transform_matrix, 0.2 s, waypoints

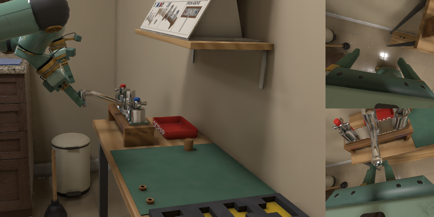R 478 -36 107, 64 1 -76, 1 -100 0, 24. L 473 308 119, 34 0 -94, 0 -100 0, 110. Base. Camera 390 -1170 385, 30 92 -25, 95 -29 4
right matrix: 0.764 0.006 0.645 0.478 0.003 -1.000 0.006 -0.036 0.645 -0.003 -0.764 0.107; gripper: 0.024
left matrix: 0.940 -0.004 0.342 0.473 -0.003 -1.000 -0.004 0.308 0.342 0.003 -0.940 0.119; gripper: 0.110
base: 0.000 0.000 0.000

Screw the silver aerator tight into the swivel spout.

right matrix: 0.763 0.007 0.647 0.478 0.003 -1.000 0.008 -0.036 0.647 -0.004 -0.763 0.107; gripper: 0.000
left matrix: 0.940 -0.004 0.342 0.473 -0.003 -1.000 -0.004 0.308 0.342 0.002 -0.940 0.120
